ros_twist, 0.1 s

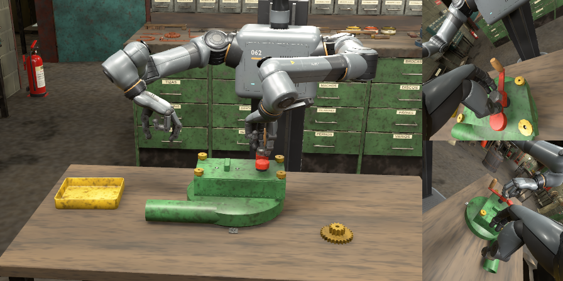R 590 -278 207, 0 0 -100, -12 99 0, 50, tips 17 13 123, 27 80 125, 6 80 124, -13 40 67. L 570 9 184, 0 0 -100, 82 58 0, 32, tips 17 -22 124, 26 -70 125, 6 -71 125, -13 -40 67. Base. Camera 1935 141 763, -91 -18 -38, -20 98 0

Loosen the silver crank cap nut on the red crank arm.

right_twist: {linear: {x: 0.000, y: 0.000, z: 0.000}, angular: {x: 0.00, y: 0.00, z: 0.00}}
right_gripper: {position: 0.050}
right_thumb: {thumb_x: 0.000, thumb_y: 0.000, thumb_z: 0.000}
right_index: {index_x: 0.000, index_y: 0.000, index_z: 0.000}
right_middle: {middle_x: 0.000, middle_y: 0.000, middle_z: 0.000}
right_ring: {ring_x: 0.000, ring_y: 0.000, ring_z: 0.000}
left_twist: {linear: {x: 0.005, y: 0.002, z: -0.004}, angular: {x: 0.01, y: -0.02, z: 0.23}}
left_gripper: {position: 0.024}
left_thumb: {thumb_x: 0.000, thumb_y: -0.013, thumb_z: 0.000}
left_index: {index_x: -0.002, index_y: 0.024, index_z: 0.000}
left_middle: {middle_x: 0.000, middle_y: 0.027, middle_z: 0.000}
left_ring: {ring_x: 0.000, ring_y: 0.000, ring_z: 0.000}
cmd_vel: {linear: {x: 0.000, y: 0.000}, angular: {z: 0.00}}
